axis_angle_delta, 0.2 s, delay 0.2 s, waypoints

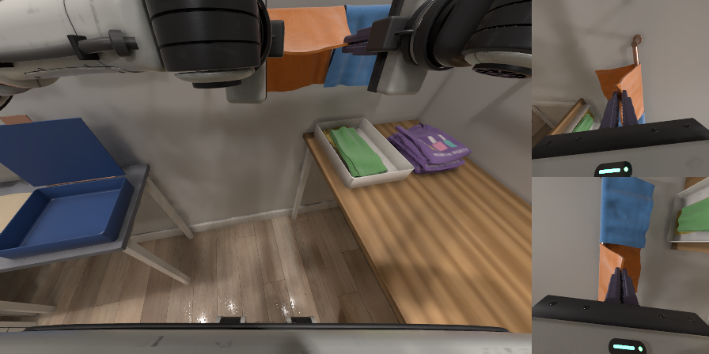R 559 -163 1181, 95 12 -29, -29 0 -96, 3. L 536 10 1180, 95 -10 -29, 30 0 96, 8. Base. Head 0 50. Camera 147 0 1279, 64 0 -77, 0 -100 0

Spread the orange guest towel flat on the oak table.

right position: -3.3 -0.2 1.8; rotation: 0.00 1.00 -0.10 9.3; gripper: 0.0
left position: -2.8 -0.2 1.8; rotation: -0.05 0.95 -0.31 9.4; gripper: 0.7
base: 0.0 0.0 0.0
